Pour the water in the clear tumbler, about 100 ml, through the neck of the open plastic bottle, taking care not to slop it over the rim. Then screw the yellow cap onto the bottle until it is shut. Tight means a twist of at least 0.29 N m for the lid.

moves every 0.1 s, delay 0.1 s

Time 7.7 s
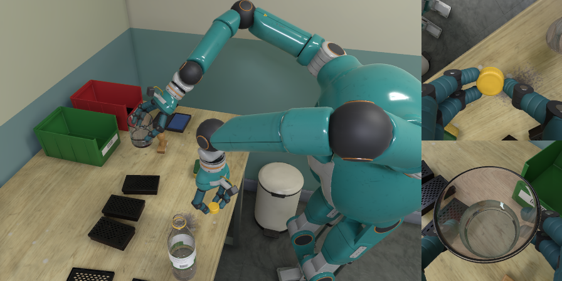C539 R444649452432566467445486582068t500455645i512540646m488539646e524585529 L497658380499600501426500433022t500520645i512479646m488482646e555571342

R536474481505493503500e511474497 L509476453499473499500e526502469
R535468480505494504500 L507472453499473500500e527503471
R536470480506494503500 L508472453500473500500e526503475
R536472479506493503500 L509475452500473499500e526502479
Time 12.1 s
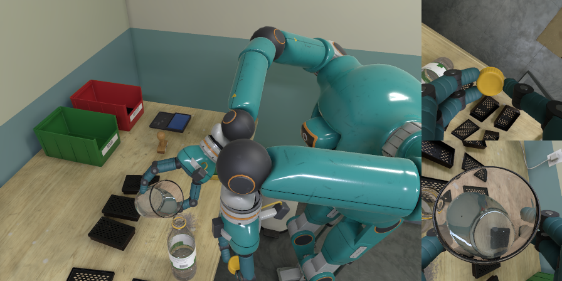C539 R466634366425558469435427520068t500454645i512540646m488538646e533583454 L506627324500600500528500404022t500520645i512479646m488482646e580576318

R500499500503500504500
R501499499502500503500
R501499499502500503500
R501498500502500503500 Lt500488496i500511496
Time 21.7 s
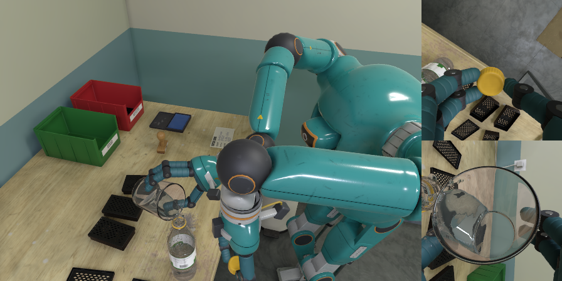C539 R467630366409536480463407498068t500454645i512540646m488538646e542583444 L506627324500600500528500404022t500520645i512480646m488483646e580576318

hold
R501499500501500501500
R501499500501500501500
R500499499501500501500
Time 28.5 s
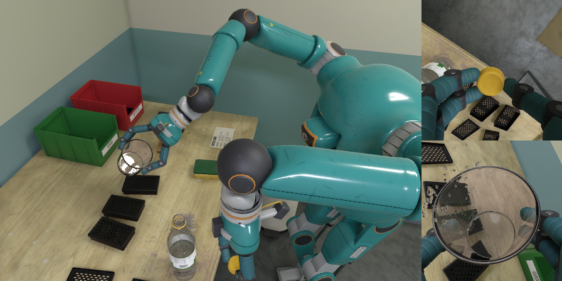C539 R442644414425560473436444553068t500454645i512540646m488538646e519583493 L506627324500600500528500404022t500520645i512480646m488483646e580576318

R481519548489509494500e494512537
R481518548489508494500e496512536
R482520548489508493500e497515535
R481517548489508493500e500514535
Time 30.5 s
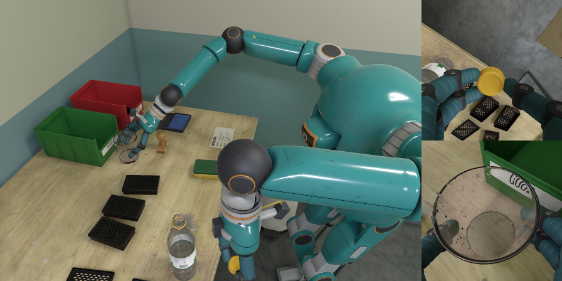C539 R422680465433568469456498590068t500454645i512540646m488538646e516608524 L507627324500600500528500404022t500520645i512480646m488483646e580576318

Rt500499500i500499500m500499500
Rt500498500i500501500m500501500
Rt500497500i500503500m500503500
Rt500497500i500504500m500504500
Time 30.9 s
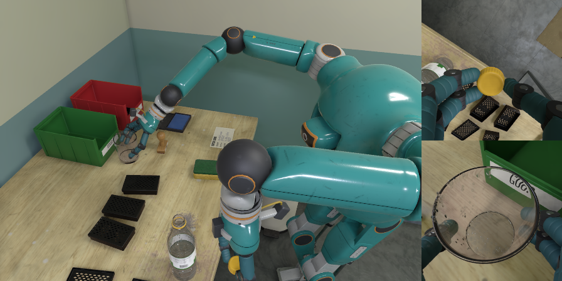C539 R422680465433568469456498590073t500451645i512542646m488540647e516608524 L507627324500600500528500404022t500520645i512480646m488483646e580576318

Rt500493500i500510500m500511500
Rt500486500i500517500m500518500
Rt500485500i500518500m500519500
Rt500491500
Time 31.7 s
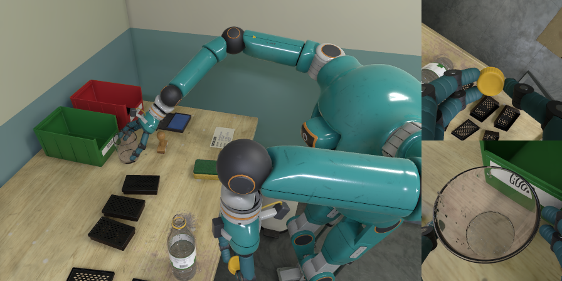C539 R422680465433568469456498590110t500436645i512563647m488563647e516608524 L507627324500600500528500404022t500520645i512480646m488483646e580576318

hold
hold
hold
R502498501
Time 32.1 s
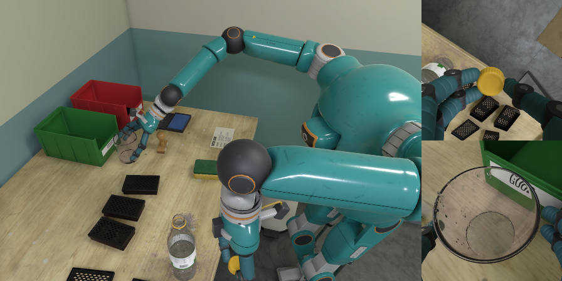C539 R422680465433568469456498590110t500436645i512563647m488564647e516608524 L507627324500600500528500404022t500520645i512480646m488483646e580576318

R505495502
R511488504
R518481505500499500500
R526476501499496500500e513479521
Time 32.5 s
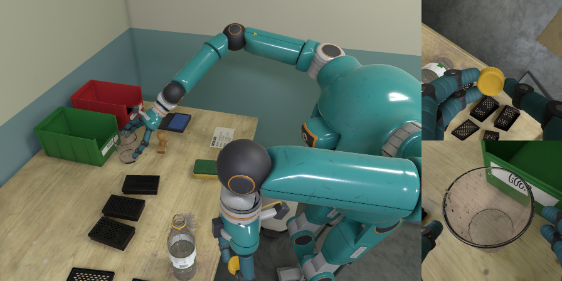C539 R427675467433568469456498590110t500436645i512563647m488564647e518604529 L506627324500600500528500404022t500520645i512480646m488483646e580576318

R534473493499493500500e515476521
R538475483498490500500e514479517
R538481472498486500500
R536484465497484500500
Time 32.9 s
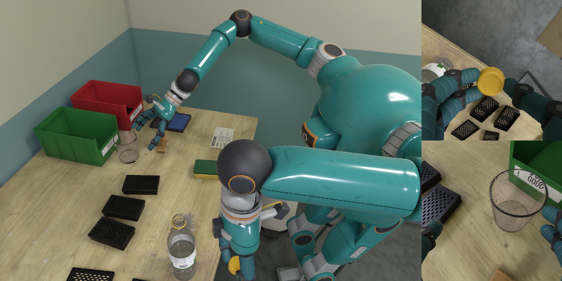C539 R442664460438566458444500583111t500436645i512563647m488564647e524595536 L507627324500600500528500404022t500520645i512480646m488483646e580576318

R535488461497483500500
R534488461497483500500e500489493
R534487460497483500500e499488490
R532488459497483501500e498489488
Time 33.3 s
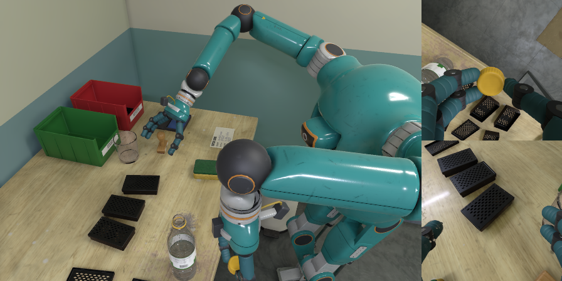C539 R457659443451564441425503566111t500436645i512563647m488564647e524591534 L506627324500600500528500404022t500520645i512480646m488483646e580576318

R529488457496483501500
R524487455495484501500
R520488453495484502500
R516488451495484503500
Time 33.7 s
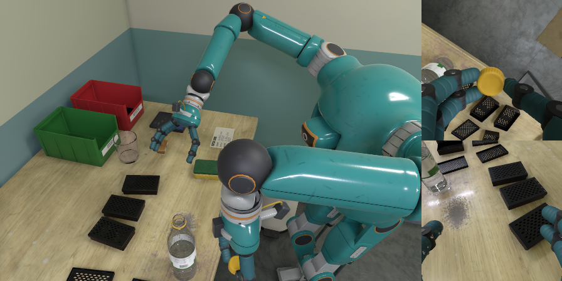C539 R468653423466559427411505546111t500436645i512563647m488564647e521591527 L507627324500600500528500404022t500520645i512480646m488483646e580576318

R512488450494484503500
R509488450494484503500
R508488450493485503500
R507488449493485504500
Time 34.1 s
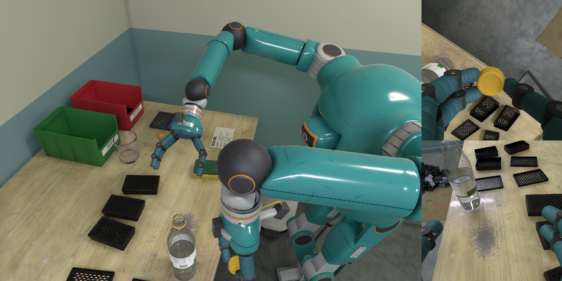C539 R473648401482551416403504523111t500436645i512563647m488564647e514607517 L506627324500600500528500404022t500520645i512480646m488483646e580576318

R507489450494485504500e490533460
R506490455494487503500e494526460
R505491462495489503500
R504493472496492503500
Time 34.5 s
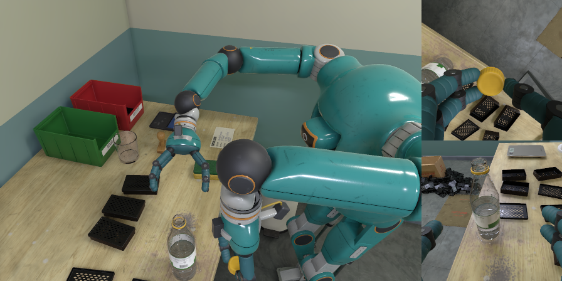C539 R476643381497543410400501503111t500436645i512563647m488564647e511619501 L506627324500600500528500404022t500520645i512480646m488483646e580576318

R503496482497495501500
R501498491
R500499497500499501500
hold
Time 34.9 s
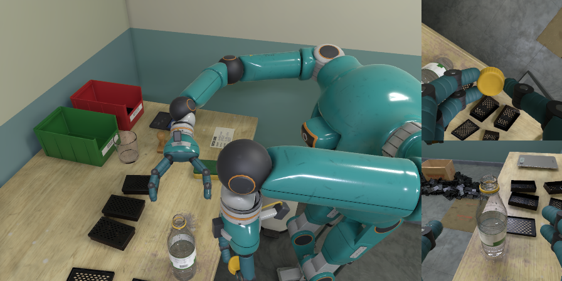C539 R477642376502541409400500498111t500436645i512563647m488564647e511622495 L507627324500600500528500404022t500520645i512480646m488483646e580576318

hold
R500503498t500506500i500496500m500496500
R500508495i500495500
R500516491i500495500m500496500
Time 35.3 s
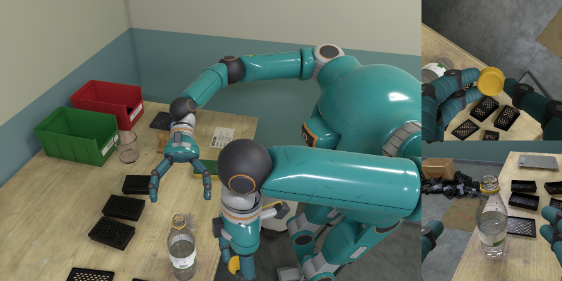C539 R477643375502541409400500498104t500440645i512560647m488561647e511622494 L507627324500600500528500404022t500520645i512480646m488483646e580576318

R500522487i500495500m500496500
R501526483t500501500i500495500m500496500
R500528481t500502500i500495500m500495500
R500529480t500503500i500495500m500495500
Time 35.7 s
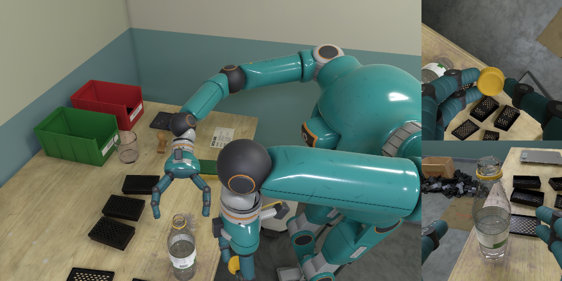C539 R477654368502541409400500498096t500442645i512554647m488557647e513629487 L507627324500600500528500404022t500520645i512480646m488483646e580576318

R501528479t500503500i500495500m500495500
R501525480t500503500i500495500m500495500
R500522482t500503500i500495500m500495500
R500516487t500504500i500495500m500495500
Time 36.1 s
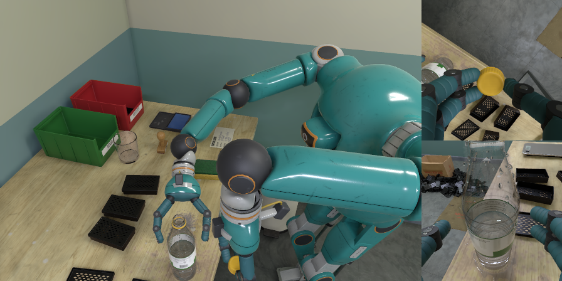C539 R477665360502541409400500498087t500446645i512549647m488551647e516637476 L507627324500600500528500404022t500520645i512480646m488483646e580576318

R500510492t500504500i500495500m500495500
R500504497t500504500i500495500m500495500
Rt500504500i500495500m500495500
R500500500t500504500i500495500m500495500
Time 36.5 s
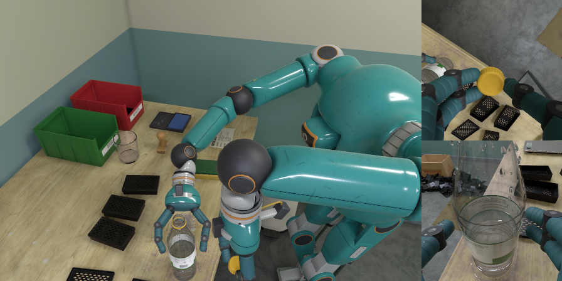C539 R478667358502541409400499498077t500450645i512543646m488545647e518638473 L507627324500600500528500404022t500520645i512480646m488483646e580576318

Rt500504500i500495500m500495500
Rt500504500i500495500m500495500
Rt500504500i500495500m500495500 L498500502
Rt500505500i500495500m500495500 L495499506
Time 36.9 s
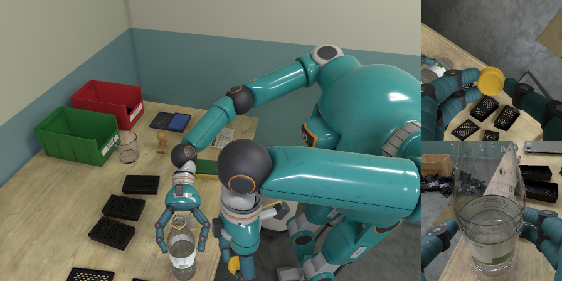C539 R477667358502541409400499498067t500455645i512538647m488540647e518638473 L506627324500600500528500404022t500520645i512480646m488483646e580576318

Rt500505500i500499500m500495500 L488498513
Rt500505500i500501500m500495500 L481497521
Rt500505500i500501500m500495500 L473497529
Rt500501500i500499500m500499500 L467496536
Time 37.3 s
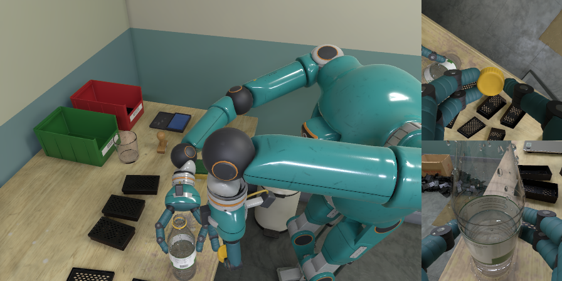C539 R477667358501541409400499498060t500460645i512538647m488536647e518638473 L499626333500600500528500404022t500520645i512480646m488483646e572574324

Rt500505499i500495499m500495499 L464495539
Rt500510499i500491499m500491499 L463495540
Rt500515498i500488499m500488498 L466497537e465499535
Ri500489499 L471500532e472501531
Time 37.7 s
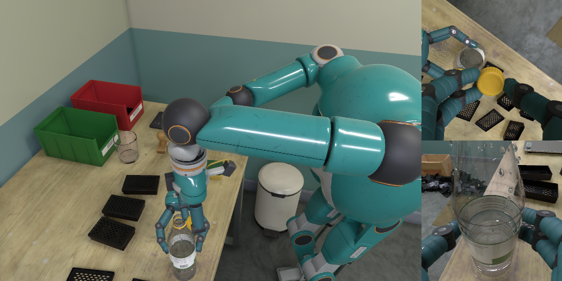C539 R477667357502541409400500498056t500462645i512535646m488534647e518638473 L483624349501600500528500404022t500520645i512480646m488483646e556573338

Rt500515497i500488498m500487497 L480504522500501501500e481503521
Ri500488498 L490508511
Rm500487498 L497508503
L500503500
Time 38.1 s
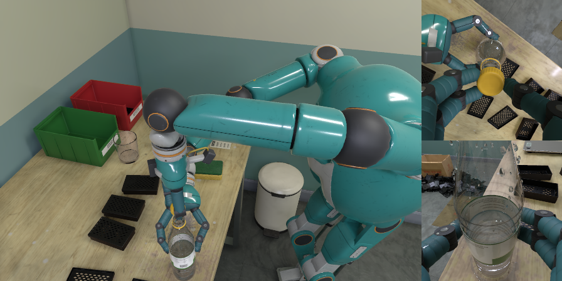C539 R477667358502541409400500498053t500463645i512534646m488533646e518638473 L478627355500600500527500404022t500520645i512480646m488483646e551574344

hold
hold
hold
L500504499t500481492i500515495m500516493
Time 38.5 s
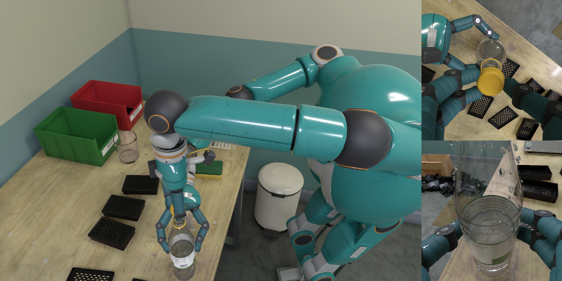C539 R477667358502541409400499498053t500463645i512534646m488533647e518638473 L478627355500600500527500404022t500520645i512480646m488483646e551574343

L500507499t500474488i500521492m500522490
L500510499t500473487
L499510500t500473487i500522491
L499509500
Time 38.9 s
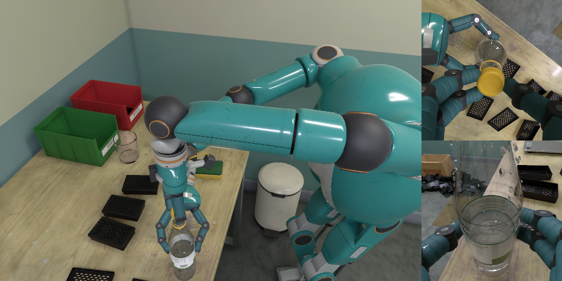C539 R478667358502541409400499498053t500463645i512534646m488532647e518638473 L478631355500600500527500404020t500520645i512480646m488484645e551575342

L500507500
L500507500
L500507500
L500506500
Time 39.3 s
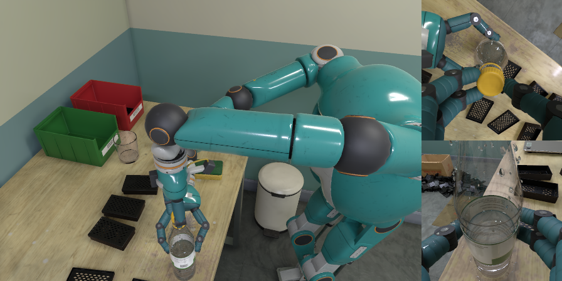C539 R478667358502541409400499498053t500463645i512534646m488532647e518638473 L478634355500600500527500404020t500520645i512480646m488484645e551576342

L500504500500501500500
L500503500500508500500
L500501500500518500500
L500500500500530500500
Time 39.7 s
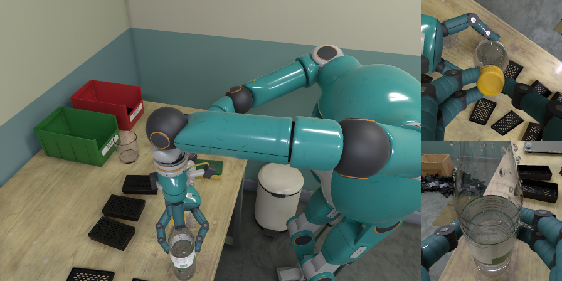C539 R477667358502541409400499498053t500463645i512534646m488532647e518638473 L478635355500600500515500401020t500520645i512480646m488484645e551577341

L500500500500540500500
L500500500500548500500
L500500500500552500500
L500500500499554500500
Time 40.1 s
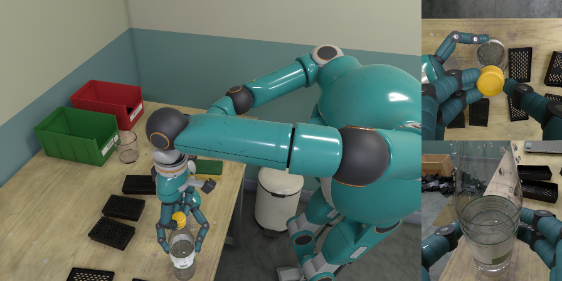C539 R477667357501541409400499498053t500463645i512534646m488532647e518638473 L478635355500600500450500414020t500520645i512480646m488484645e550580339

L500500501499554500500e499503499
L500500501500554500500
L500501501500554500500
L500502500500554500500
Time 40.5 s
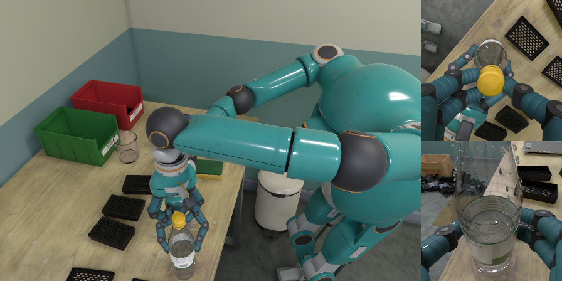C539 R477667358501541409400500498053t500463645i512534646m488533647e518638473 L478635356500600500403500476020t500520645i512480646m488484645e550582338

L500500500500555500500
Re498497501 L500500500499555500500
L500501500499554500500e500502499
L500501500500554500500
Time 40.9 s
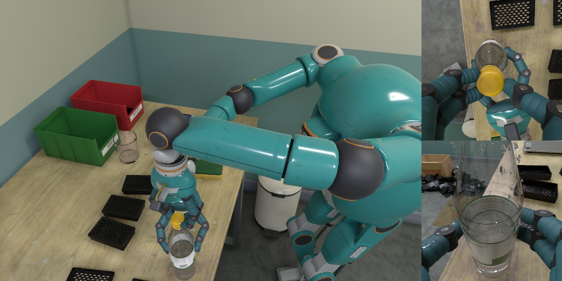C539 R477667358501541409400500498053t500464645i512534647m488533647e518637473 L478635356500600500415500553020t500520645i512480646m488484645e549584337

L500500500500554500500
L500501500500554500500
L500501500500555500500
L500500500500555500500
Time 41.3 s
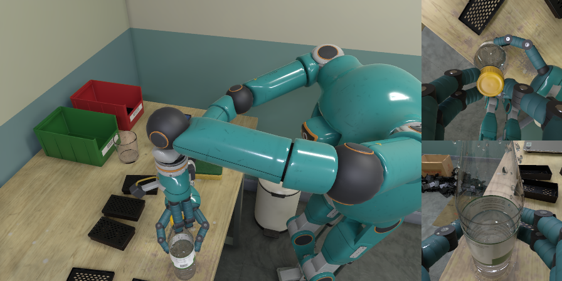C539 R477667358502541409400500498053t500464645i512534647m488533647e518637473 L478635356500600500480500598020t500520645i512480646m488484645e549587336

L500501499500554500500e500502498
L500501499500554500500
L500500500500554500500
L500500500500555500500
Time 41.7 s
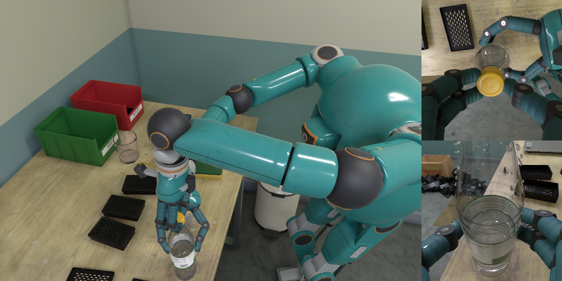C539 R478667358502541409400500498053t500464645i512534647m488533647e517637473 L478635356500600500556500583020t500520645i512480646m488484645e549588335

L500501500500553500500
L500500500500545500500
L499500500500537500500
L499501500500527500500
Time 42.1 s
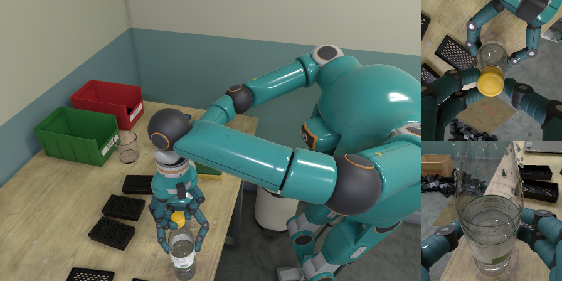C539 R478667358502541409400500498053t500464645i512534647m488533647e517637473 L478636355500600500595500530020t500520645i512480646m488484645e548590334

L500500500500520500500e500498501
L500500500500513500500
L499500501500509500500
Lt500473487m500519492
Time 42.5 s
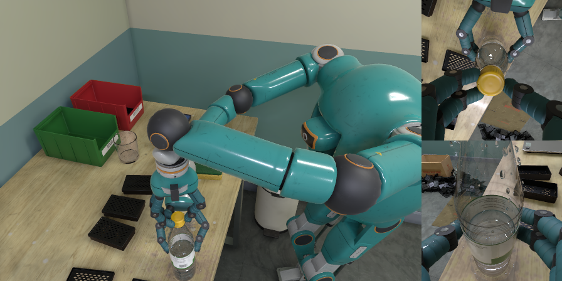C539 R477667358501541409400500499053t500463645i512534646m488532647e518637473 L478636355500600500600500509020t500520645i512480646m488485645e548590335

L500500500
R501500500500499500500 L500501500500501500500
hold
Rt500510499i500492499m500491498 Lt500479491i500518493m500514494
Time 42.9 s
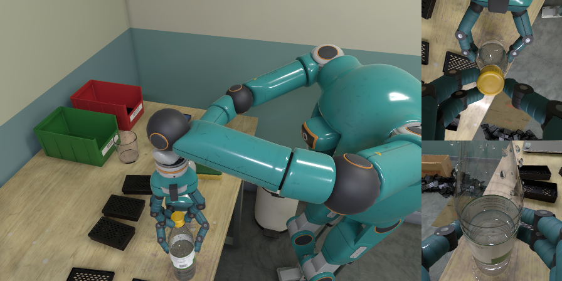C539 R477667358501541409400500499053t500464645i512534646m488532647e518637473 L478636355500600500600500508020t500520645i512480646m488485645e548590335

Rt500503500i500497500m500497500 Lt500493498i500506499m500505499
Rt500499500i500501500m500501500 Lt500501500i500499500m500499500
Rt500499500i500502500m500502500 Lt500502500i500498500m500498500
Rt500498500i500503500m500503500 Lt500502500i500497500m500497500
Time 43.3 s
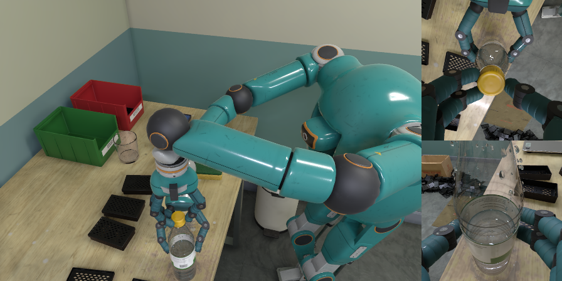C539 R478667358501541409400500499057t500461645i512536646m488534647e518637473 L478635356500600500600500507024t500522645i512478646m488484645e548590335

Rt500497500i500504500m500504500 Lt500503500i500496500m500496500
Rt500488500i500513500m500515500 Lt500510500i500489500m500486501
Rt500486500i500514500m500515500 Lt500509500i500492500m500487501
Rt500491500i500510500m500511500 Lt500506500i500495500
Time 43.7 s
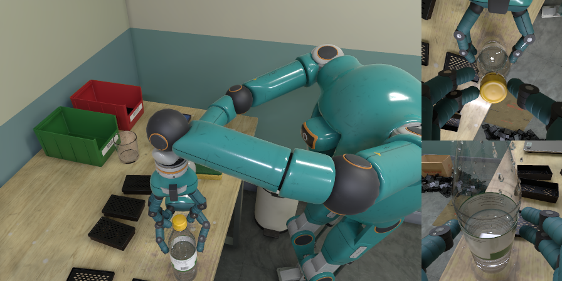C539 R478667358502541409400500498078t500451646i512546647m488546647e518637473 L478636356500600500600500507041t500530646i512470646m488473646e548590335

Rt500497500
Rt500501500 L500499499
R500498503 L500496499
R499496507 L500492500
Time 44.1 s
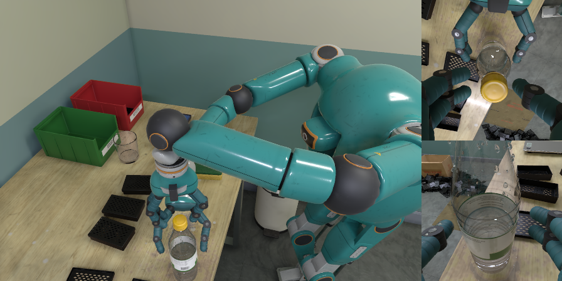C539 R478667358502541409400500498084t500449645i512550647m488550647e517637474 L478635355500600500600500507046t500532646i512469646m488469646e548590335

R499491514 L500484501
R500487521 L500477501
R499483528 L500470500
R499481532 L500466500
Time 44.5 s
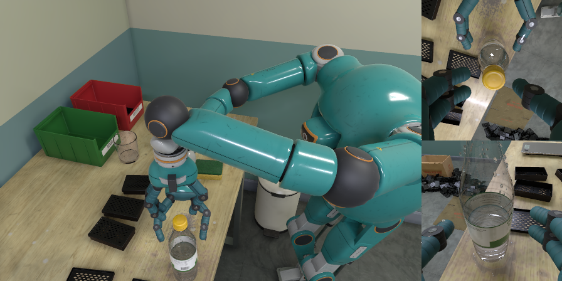C539 R477662366501541409400500498084t500449645i512550647m488550647e514634484 L478626355500600500600500507046t500532646i512469646m488469646e548586338

R500482530 L500468501
R500485524e495489527 L500474500
R500490516e497491518 L500482500
R500493509 L500489499
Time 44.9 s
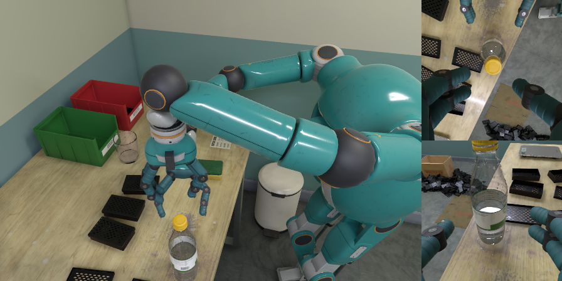C539 R477655377501541409400500498084t500449645i512550647m488550647e512630496 L478615355500600500600500507046t500532646i512469646m488469646e547582342

R500496504
hold
L499501500
hold
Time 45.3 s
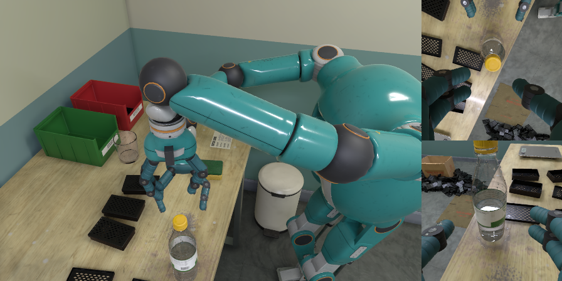C539 R477654378502541409400500498084t500449645i512550647m488550647e512629497 L478613355500600500600500507046t500532646i512469646m488469646e547581343

hold
hold
hold
hold
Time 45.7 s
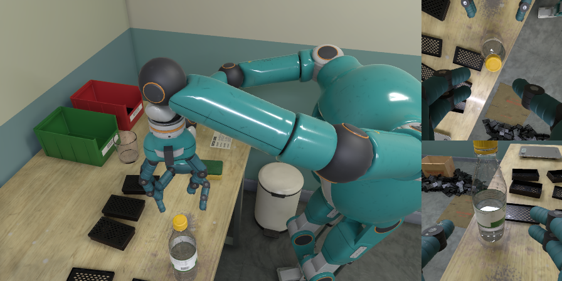C539 R477654378502541409400500498084t500449645i512550647m488550647e512629497 L478613355500600500600500507046t500532646i512469646m488469646e546581343

hold
hold
hold
hold
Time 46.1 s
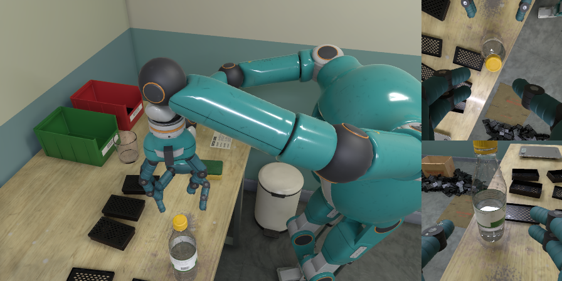C539 R477654378502541409400500498084t500449645i512550647m488550647e512629497 L478613355500600500600500507046t500532646i512469646m488469646e546581343

hold
hold
hold
hold
